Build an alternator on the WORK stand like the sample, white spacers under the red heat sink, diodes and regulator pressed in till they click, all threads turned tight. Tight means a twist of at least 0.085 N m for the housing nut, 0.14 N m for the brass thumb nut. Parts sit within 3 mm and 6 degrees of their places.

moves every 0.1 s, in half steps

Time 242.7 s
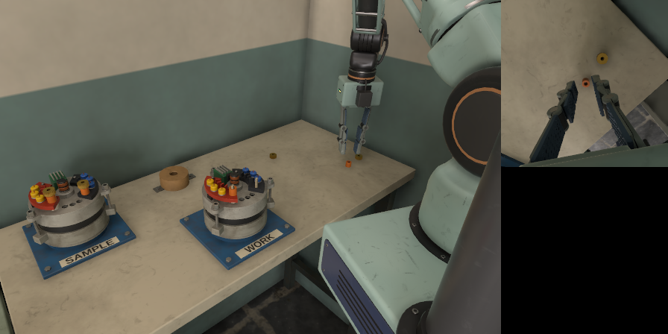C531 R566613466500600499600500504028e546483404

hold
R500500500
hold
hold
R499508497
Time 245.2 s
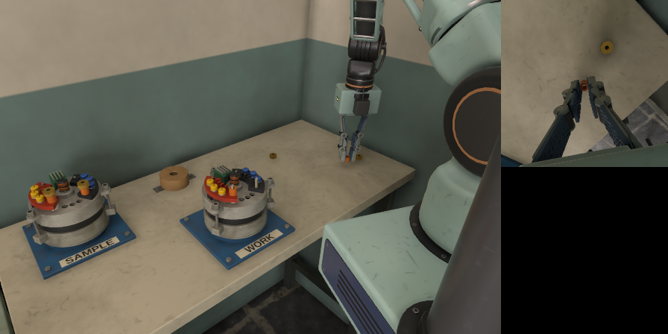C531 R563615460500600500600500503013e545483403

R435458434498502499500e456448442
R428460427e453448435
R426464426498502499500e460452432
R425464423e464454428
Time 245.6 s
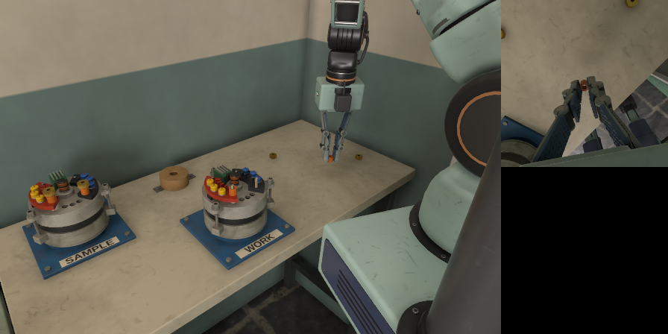C531 R548607445501600500600499502013e536471390

R425462423499502502500e470456427
R424462425e474458425
R424464425497502501500e480464426
R424464425498504499500
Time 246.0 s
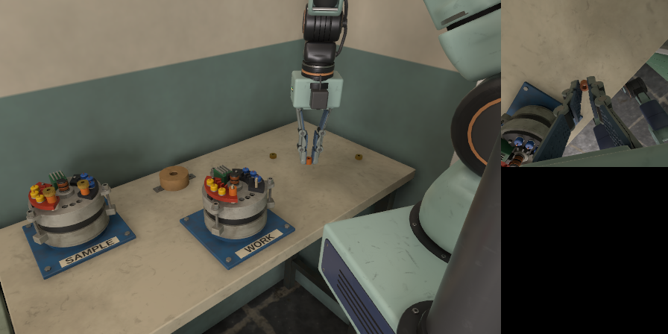C531 R531598428500600500600500501013e531461373

R426464426
R426462426
R424462425497502501500
R426464426
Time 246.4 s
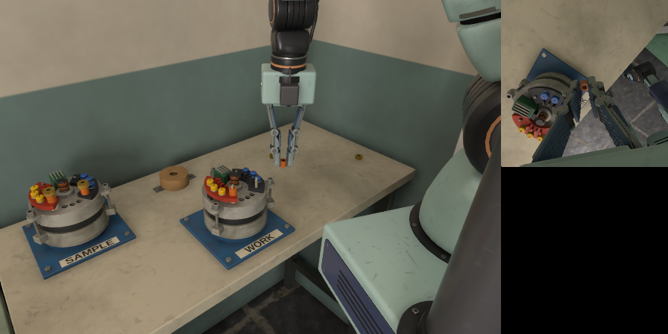C531 R515590412501600500600499499013e530455356

R429466428
R437472435
R456492456500502500500
R478512479
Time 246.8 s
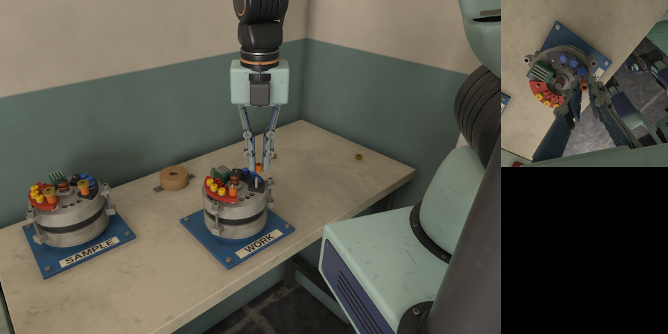C531 R504586400501600501600499498013e532452346

R493514493
R498506499
R500500500499500502500
hold
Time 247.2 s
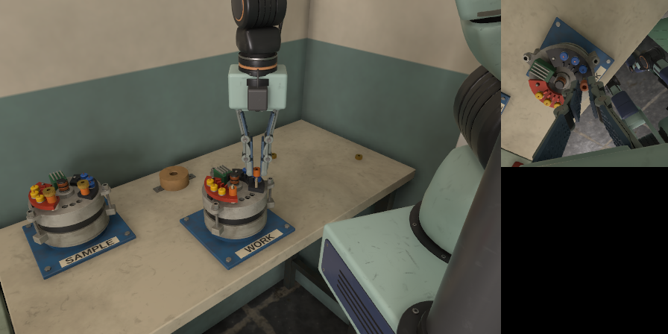C531 R503587400501600500600499498013e531452346

hold
R500514500
R500530500500502500500
R500534500
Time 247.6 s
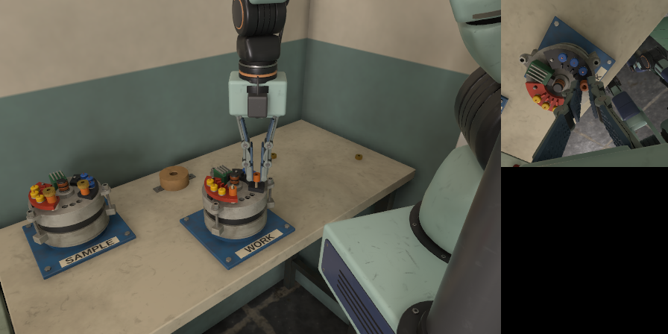C531 R503591400501600500600499497013e529453348

R500528500e474514507
R500516500e485508502
hold
hold
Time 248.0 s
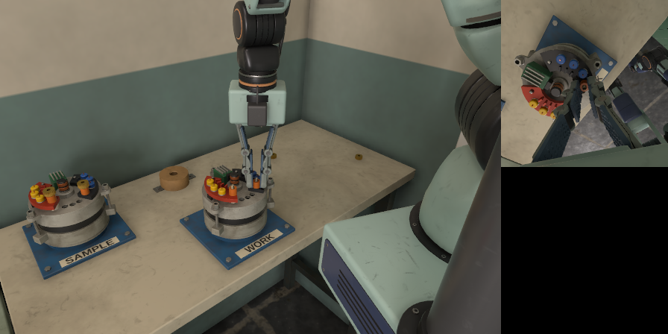C531 R503594400501600500600499497013e525455349

hold
R500500500500500500510
R500500500500500500507
hold
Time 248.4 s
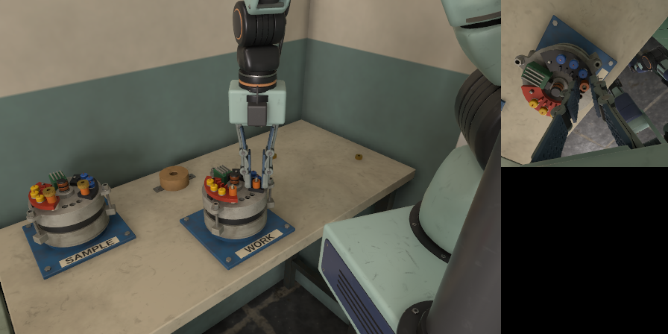C531 R503594400501600500600499497020e525455349

hold
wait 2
R500486500
R501470506500498500500
R502460523500490500500
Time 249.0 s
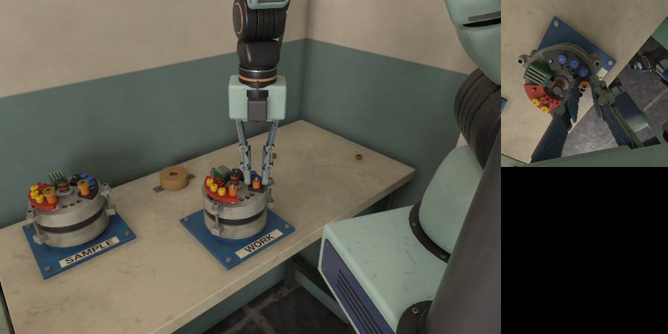C531 R503591400500600500600500498020e527454348

R507460545500478500513
R512484576500460500500
R514512598500444500500
R515532608498438499500
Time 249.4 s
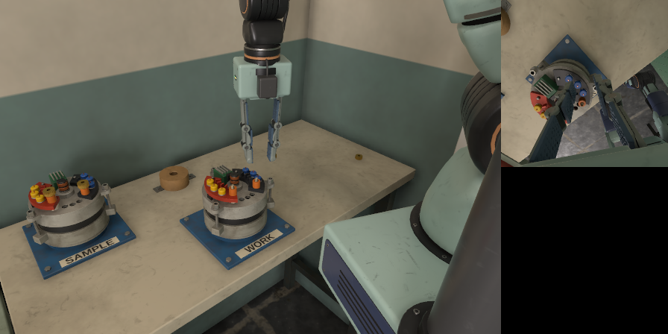C531 R505588415500600500597500525033e528456356

R516540607500436500500
R517544605502436501500
R515544604502436501500
R515544604502438501500
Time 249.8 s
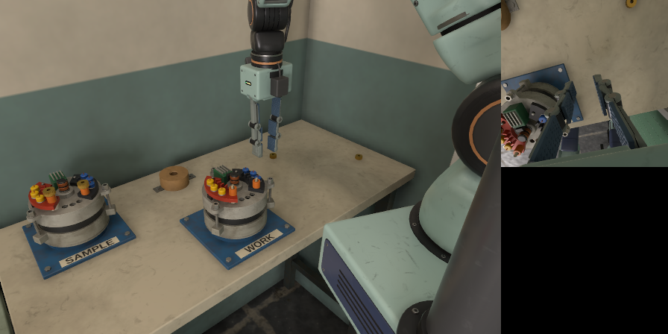C531 R509597437501600498575501567033e526466376

R514546606502436501500
R514546606503436502500e511564580
R514544603503436502500
R512540597502440501500
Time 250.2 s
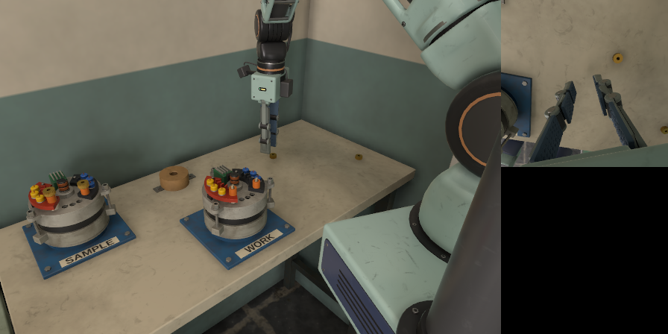C531 R512607460500600498536502593033e528481394

R514538591503446499500
R510530567502460501500
R503516540503474502500
R502506520
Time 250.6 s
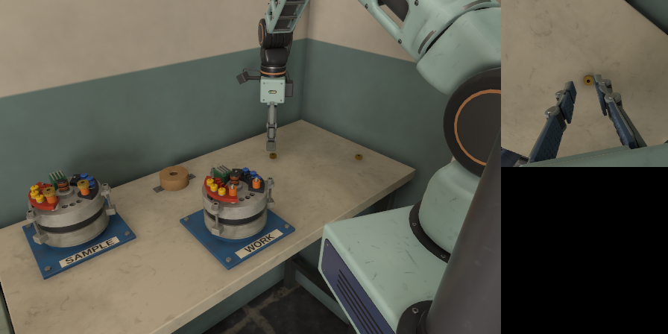C531 R514613475500600498506502600033e533493405

hold
R500500500500500500500
hold
hold
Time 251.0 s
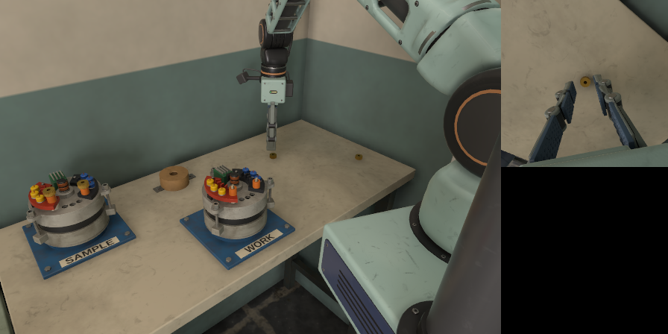C531 R514613475500600499504501600033e533493405

R503508499
R504518500
R507532500
R508538498500502500500
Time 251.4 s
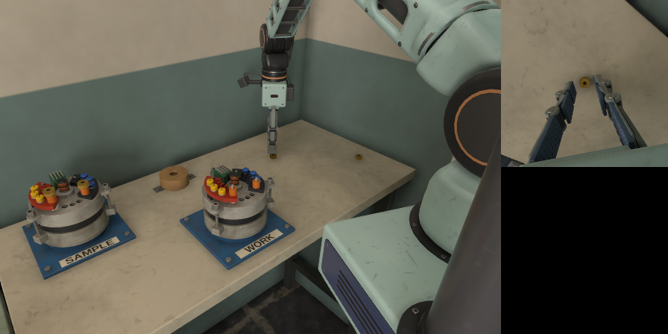C531 R515617475500600499504501600033e533495406

R506532499
R502520501
R500510500
hold
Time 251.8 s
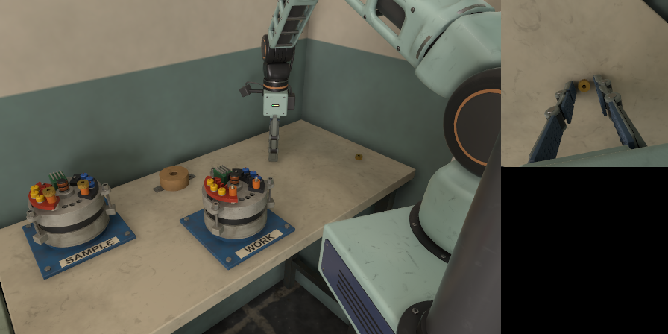C531 R516622475500600499505501600033e533498408

hold
R500500500500500500467
hold
hold
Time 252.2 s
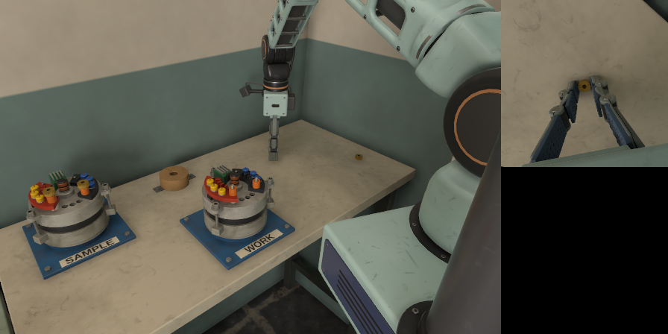C531 R516622475500600499505501600019e533498408

hold
hold
hold
hold
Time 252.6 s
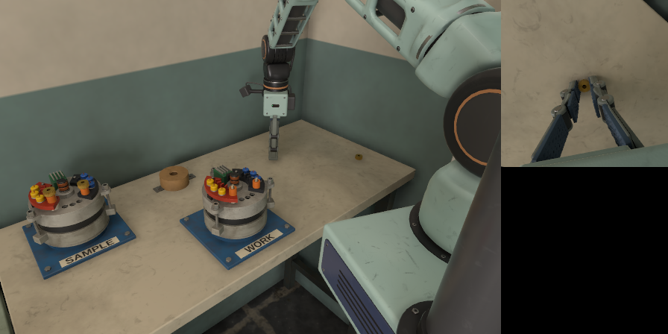C531 R516622475500600499505501600019e533498408

hold
R498484499
R498468492500496500500
R490456463500470500500
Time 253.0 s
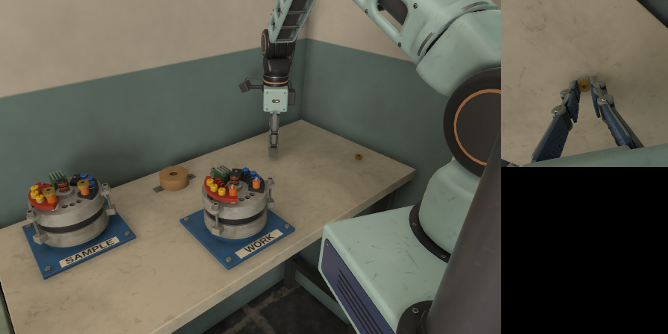C531 R516618474500600499501501600019e533495407

R480452433500444500500
R475448416500426500500
R473450408498420499500e508424446
R473454403498418499500e509430444
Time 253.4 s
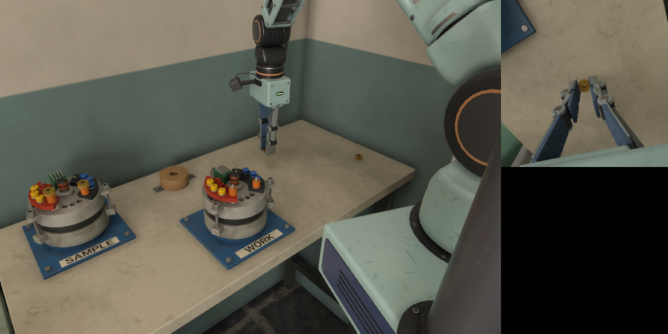C531 R510607455500600500449500586019e535479396

R471454402498416499500
R473452403498414499500
R474452406498416499500
R472454405497416501500
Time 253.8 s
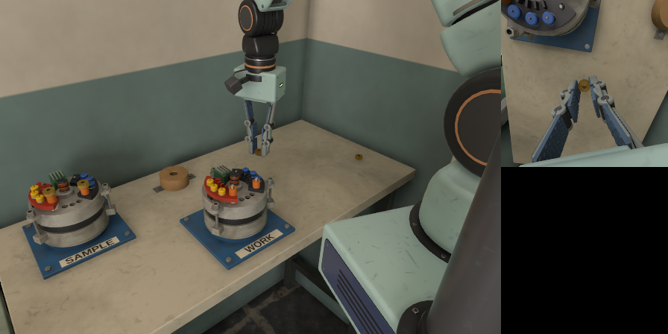C531 R504596434500600500408500538019e540465384

R472454405497418501500
R473456403498416499500
R471462402498418499500
R471468399498416499500
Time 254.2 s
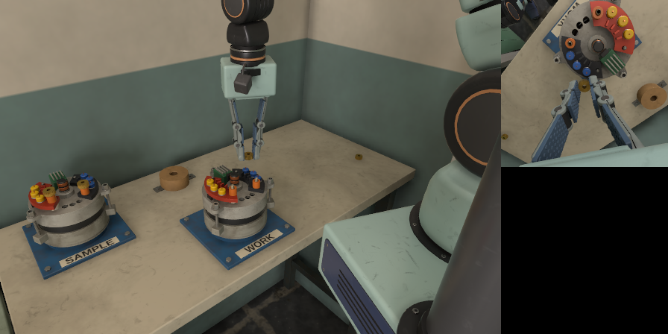C531 R498587413500600500403500476019e545456372

R472474398498418499500
R471480399497420501500
R473486408497428501500
R481502439498452499500
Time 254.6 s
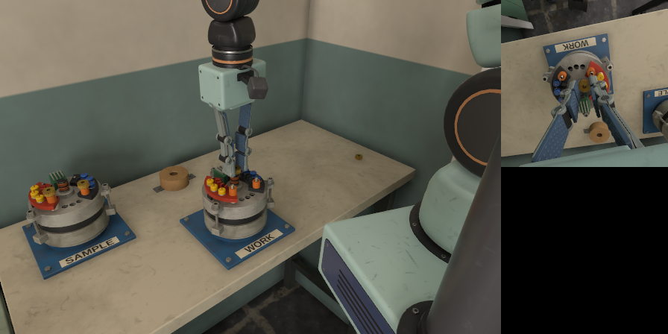C531 R492583392500600500431500428019e548451363

R490516470498478499500e487504499
R495516490
hold
R500500500
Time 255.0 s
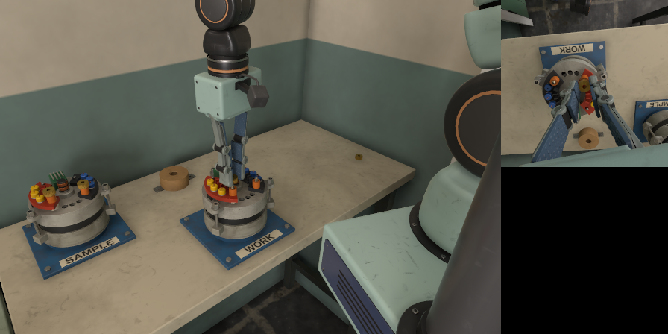C531 R492586390500600499434500425019e546451363

hold
R500502500
R500506500
R500510500500502500500
R500512500
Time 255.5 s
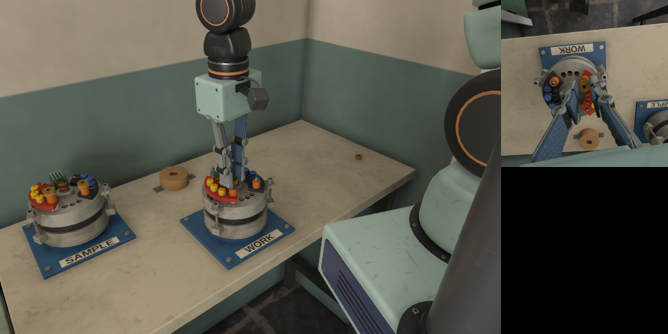C531 R492587390500600499434500425019e545452364

R500510500500508500500
R500504500500538500500
R502502501500574500500
R502502501500598500500
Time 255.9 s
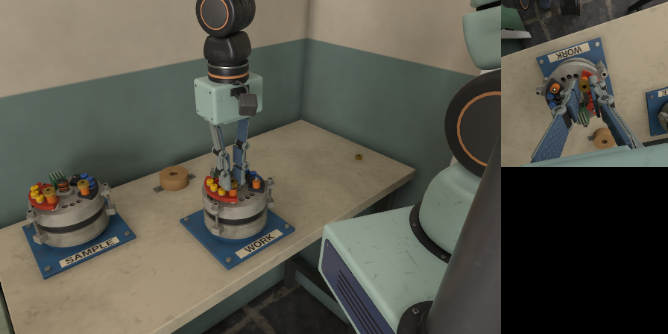C531 R492588390500600499415500447019e544452363

R502502501500610500500
R502502501500616500500
R502502501500616500500
R502502501500616500500e482498477
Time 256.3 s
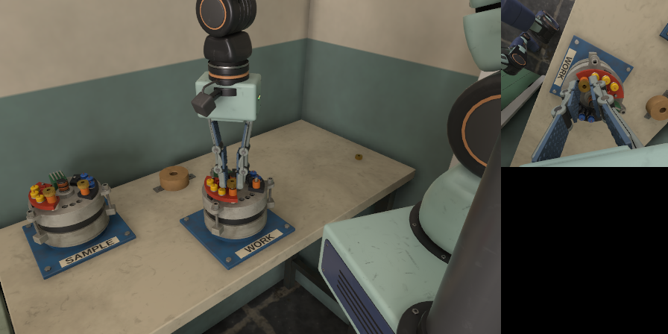C531 R492588390500600499404500527018e541452360

R502502501500616500500
R502502501501616498500
R502502501501616498500
R502502501501616498500
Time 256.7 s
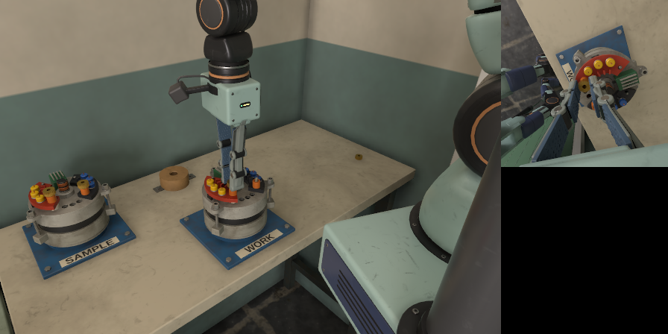C531 R492588390500600499457501590018e538451355

R502502501500618500500
R502502501500616500500
R500502500501614498500
R500502500501614498500
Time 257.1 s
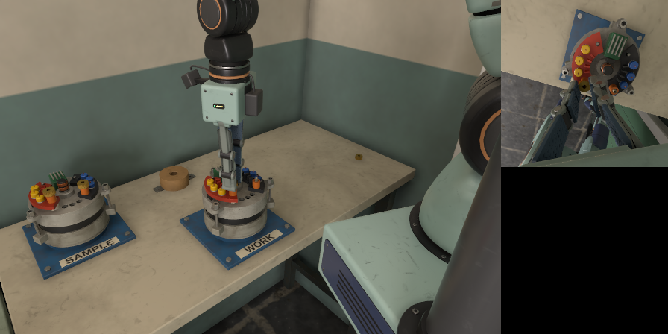C531 R492588390500600499541500591018e536451352

R500502500500616500500e482502477
R500502500500616500500
R500502500501616498500
R500502500500616500500
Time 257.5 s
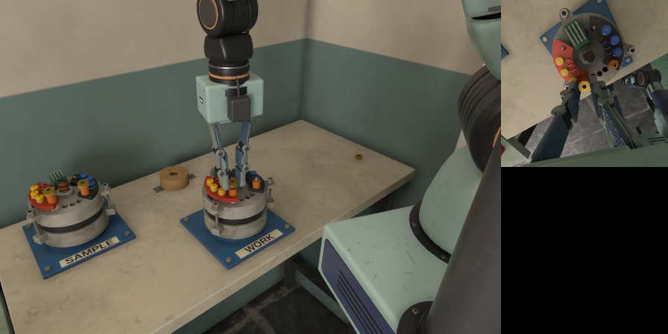C531 R492588390500600500596500528018e532452347

R500502500500614500500
R500502500500616500500
R500502500500616500500e476508474
R500502500500616500500
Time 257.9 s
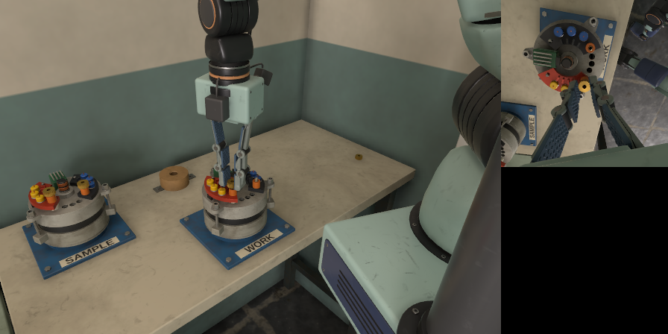C531 R492588390500600500584500445018e528453343

R500502500501614498500
R500502500500616500500
R500502500500616500500
R500502500498616499500
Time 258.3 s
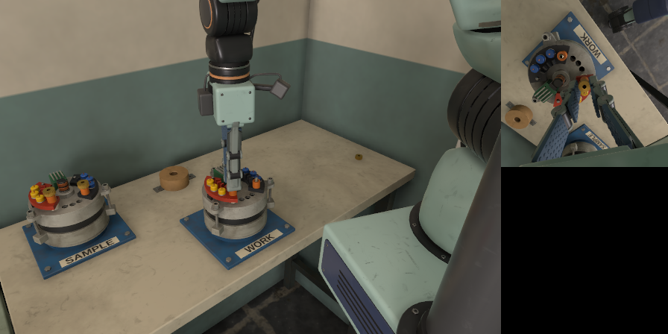C531 R492588391500600500513500401018e524455337

R500502500498614499500e466518467
R500500500500614500500
R500500500501614498500
R500500500500606500500
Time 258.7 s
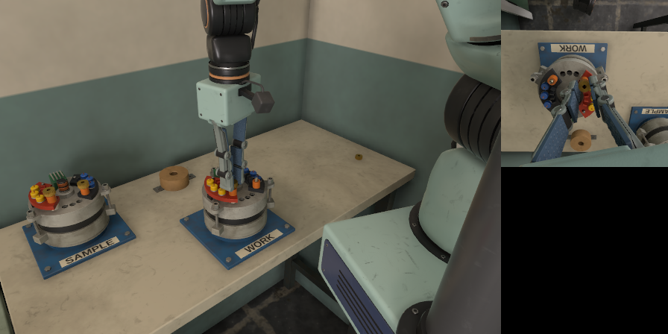C531 R492588391501600500434501425018e517459330

R500500500500590500500e455534458
R500500500501554498500
R500500500501520498500
hold
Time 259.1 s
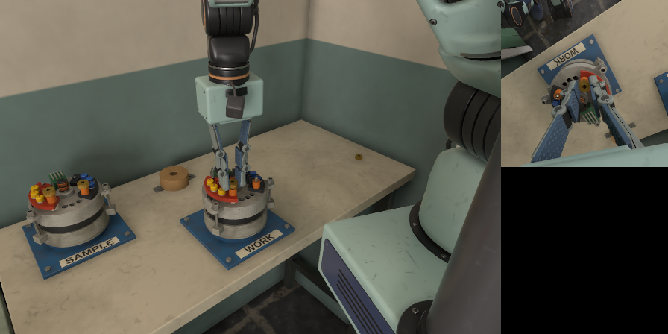C531 R492588391501600501408501460018e511463324

hold
R500500500500498500510
R500500500500500500508
hold
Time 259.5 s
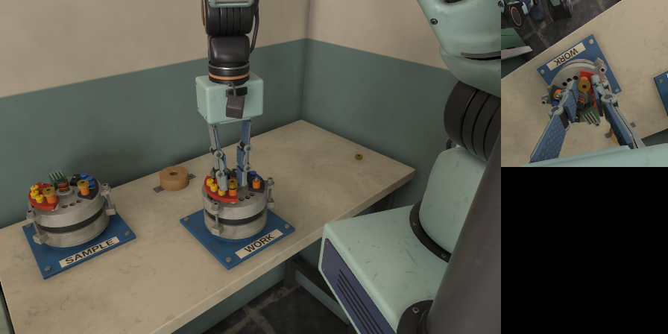C531 R492588391501600501408501460027e511463324

hold
R500500500500492500500
R500500500500462500500
R500500500500430500500
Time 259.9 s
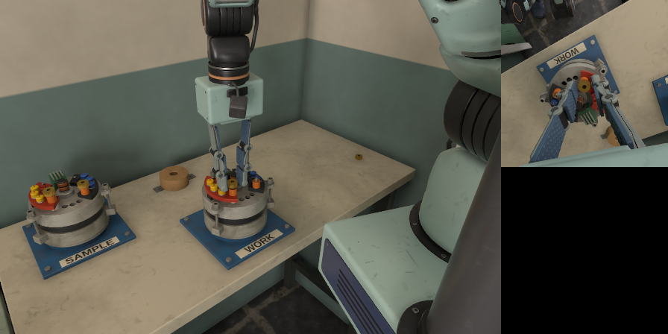C531 R492588391501600501414501450027e512462325

R500500500500408500500
R500500500500394500500
R500500500500390500500
R500500500500390500500
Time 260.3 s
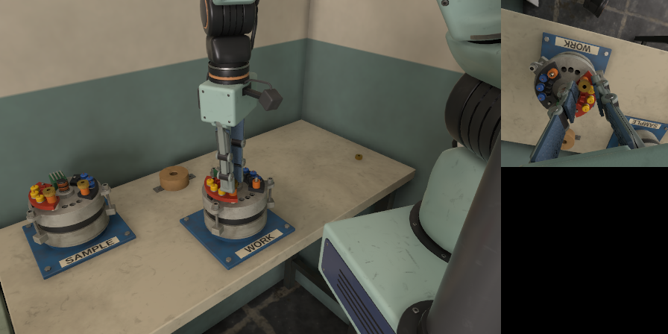C531 R492588391501600500471501404027e519457332

R500500500500392500500
R500498500500390500500
R502498501500390500500e521490523
R500500500498392499500
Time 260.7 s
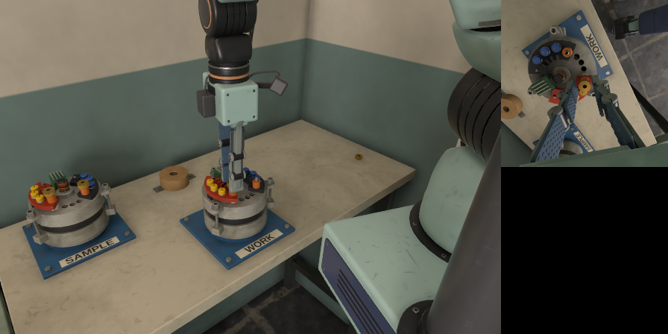C531 R492588391501600500549500413027e524454338

R500500500500390500500
R500500500500390500500
R501500498500392500500
R500500500500392500500
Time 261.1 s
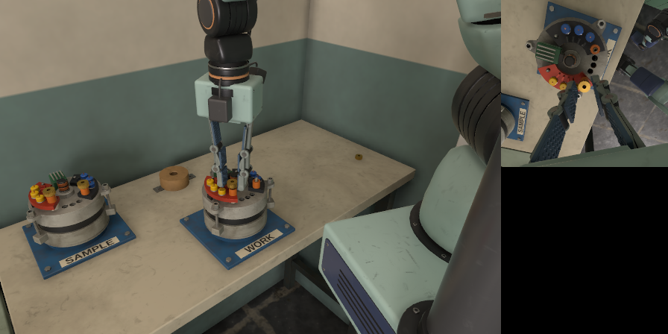C531 R492588390501600500597499477027e528453344

R500500500500392500500
R500500500500390500500
R500500500498390499500
R502500501498390499500
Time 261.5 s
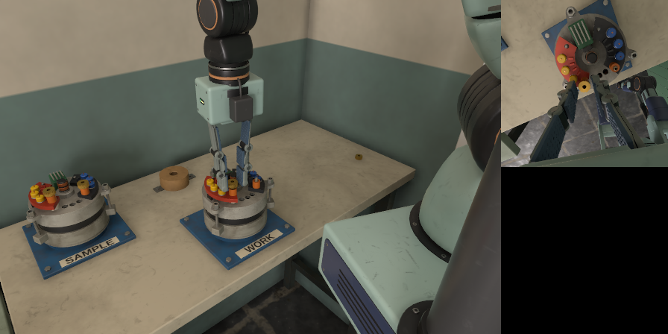C531 R492588390501600500583499556027e532452348

R500500500500390500500
R500500500500390500500
R500500500500392500500
R500500500500390500500e510500511
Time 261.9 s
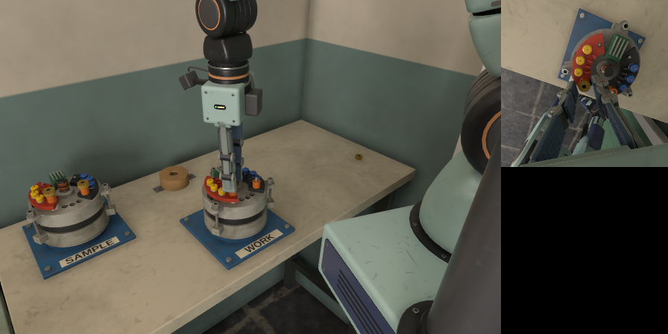C531 R492588390501600500516500599027e535451352

R500500500500390500500
R500500500500390500500
R500500500500390500500
R500500500498392499500
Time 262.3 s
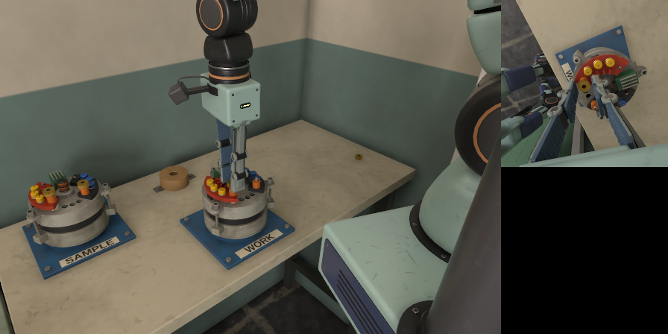C531 R492588390500600500439500579027e538451355

R500500500498390499500
R500500500500390500500
R500500500500392500500
R500500500500392500500
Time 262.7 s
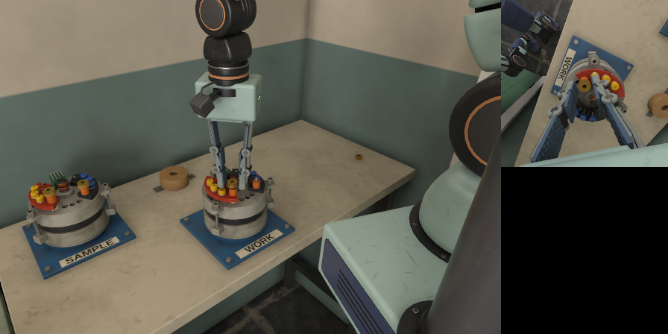C531 R492588390501600499400501509027e541451359

R500502500499392502500
R500500500499392502500
R500500500500398500500
R500500500500414500473
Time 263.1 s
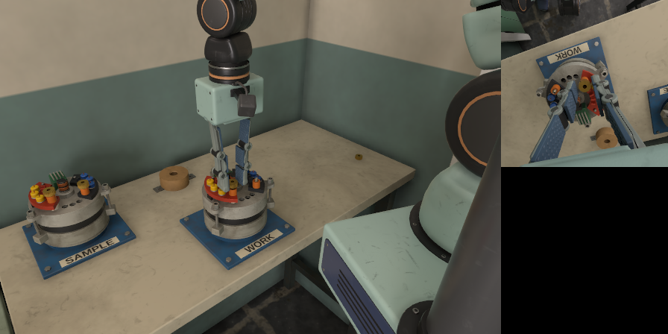C531 R492588390500600499424499436027e544452363

R500500500500448500500
hold
hold
hold
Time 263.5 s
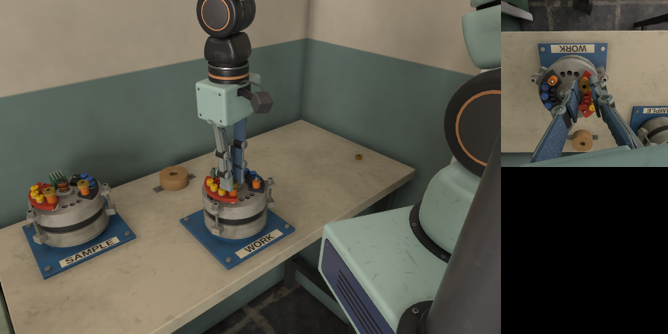C531 R492588390500600499440499420019e545452364

hold
R502500501500506500500
R502500501500538500500
R502502501500572500500
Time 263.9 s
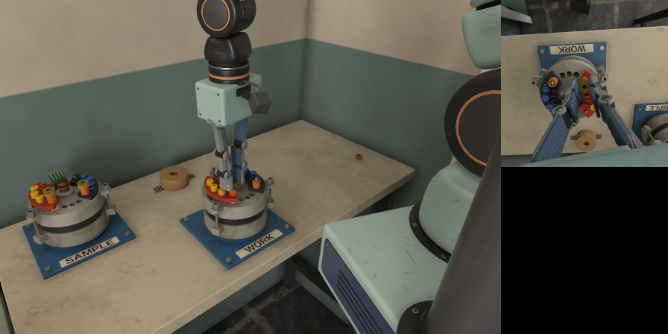C531 R492588390500600499432499427019e545452364

R502502501500596500500
R502502501500608500500
R502502501500612500500
R502502501500612500500
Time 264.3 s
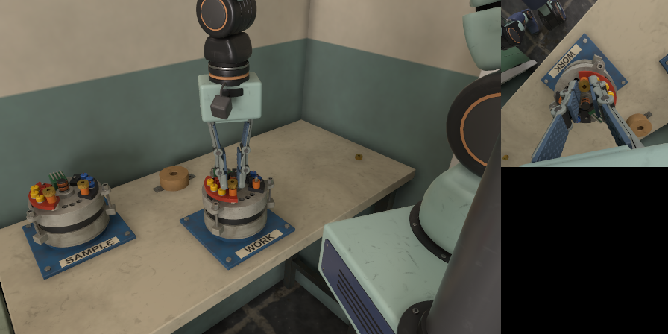C531 R492588390500600499400500493019e542452361

R502502501500612500500
R502502501500612500500
R502502501500612500500
R502502501500614500500
